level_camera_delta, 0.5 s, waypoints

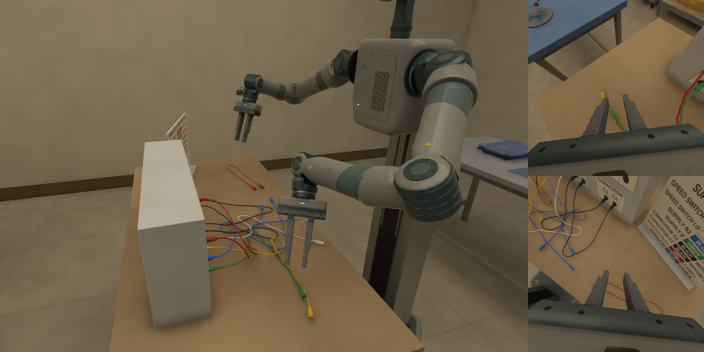R -103 401 1358, -23 94 -26, -75 0 67, 34. L 90 524 652, -13 82 -56, -97 0 23, 34. Base. Camera 646, 0 40 92, 100 -1 0

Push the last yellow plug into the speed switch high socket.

R500500500 L535549444500478499500 B500500500
